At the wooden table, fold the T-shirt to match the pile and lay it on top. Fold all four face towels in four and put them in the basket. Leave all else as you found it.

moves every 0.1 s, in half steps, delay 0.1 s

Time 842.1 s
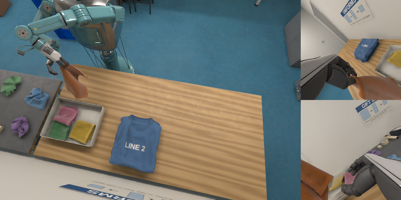C568 R338747406570524433431500428039t515520624i521574625m504575625e269751504 L377695381507600502411505545000t511458623i523447625m503443625e407661437

hold
hold
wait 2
R510490498500506498500
R522478498498510498500m500499500
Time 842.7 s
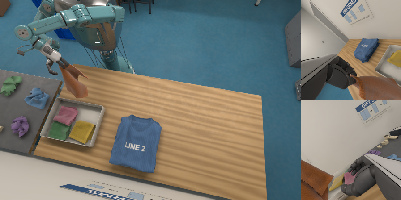C568 R338747406570524433431500428039t515520624i521574625m504575625e269751504 L377695381507600502411505545000t511458623i523447625m503443625e407661437

R536466495496516499500
R542456494495522497500t501501500m500501500e573550445
R547454493495526495500t501500500i500499500m500499500e587550436
R549454492495526495500m500501500
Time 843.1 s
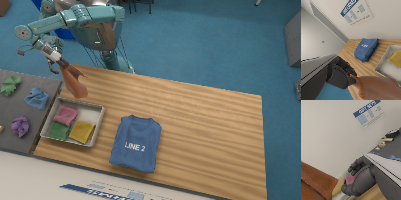C568 R344740405562521425423499436039t515520624i521574625m504574625e279759496 L377695382507600502411505545000t511458623i523447625m503443625e406661437

R549458490495524497500m500498500
R547458489495524497500t500501500m500499500
R547460489495524497500
R549462488495524497500e599502446
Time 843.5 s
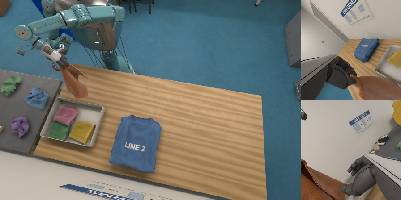C568 R353730402548517414413500451038t515520624i521573625m504573625e301767483 L377695381507600502411505545000t511458623i523447625m503443625e407661437

R548464484493524497500e593490447
R547466480493524497500e588482450
R543470481496522499500e571472449
R537474482498520498500e551464449
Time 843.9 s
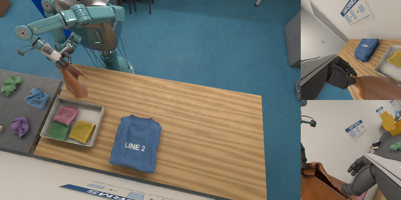C568 R363722399532512406405500468037t515521624i521573625m504573625e321765472 L377695381507600502411505545000t511458623i523447625m503443625e406661437

R526482485498514498500e533468459
R518488490498510500500e519476472
R509494496e509486484
hold
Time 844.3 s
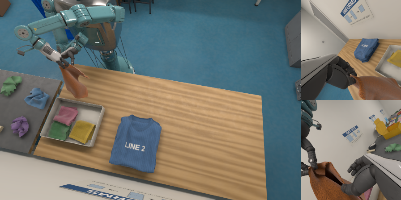C568 R368718396521510403402500479037t515521624i521573625m504573625e330759463 L377695381507600502411505545000t511458623i523447625m503443625e407661437

hold
hold
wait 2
R497494495
R496486489e492484481
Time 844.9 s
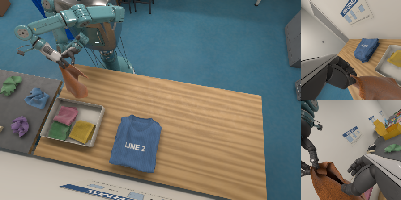C568 R369718396520510403402500479037t515521624i521573625m504573625e330758462 L377695382507600502411505545000t511458623i523447625m503443625e407661437

R492480481e484472469
R489480476500500498500i500499500e477466466
R488486472e475466468
R489494467500502500500e478468472
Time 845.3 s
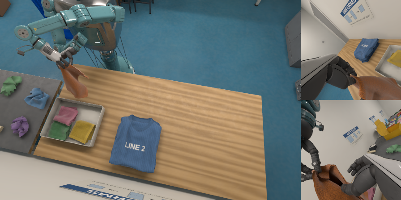C568 R367714392520510403402500479037t515521624i521573625m504573625e327753457 L377695381507600502411505545000t511458623i523447625m503443625e407661437

R491498463500504500500m500499500e481468475
R493502463500506500500t500502500i500499500m500498500e486470478
R495506476500506500500t500505499i500497499m500499500e493482487
R496510491500506500500t500502500i500498500m500498500
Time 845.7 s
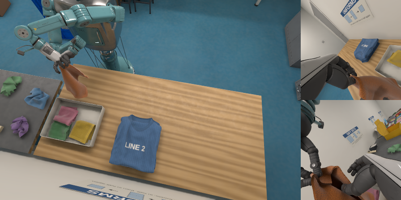C568 R365714384518510402402501482036t515521624i521572625m504572625e323747452 L377695381507600502411505545000t511458623i523447625m503443625e407660437

R498518498500506500500t500504500i500497500
R498528500500506500500t501512498i500492499m500496499
R498534500500504500500t500499500i499500500m500500501
R498534500500504500500t500507498i500495499m500497499
